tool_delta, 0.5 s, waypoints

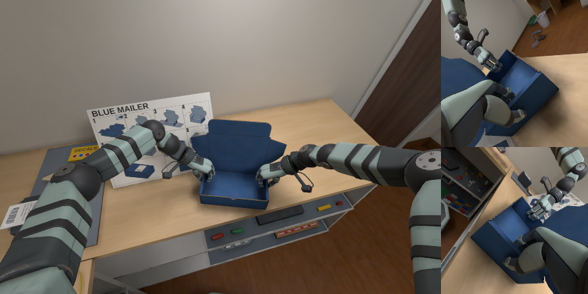R 162 643 382, -5 100 1, -99 -5 14, 7, tips 12 27 104, 17 47 105, 3 47 106, -11 48 102. L -59 644 407, 5 100 0, -100 5 8, 7, tips 12 -28 104, 18 -48 105, 2 -48 105, -11 -48 102. Base. Head 6 49. Camera 1512, 0 75 66, 100 0 0

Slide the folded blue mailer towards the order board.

R500500502499500501516t500494500i500510500m501511499r500509500 L500500501500500498516t500507500i500492500m500490500r500491500 B500500499
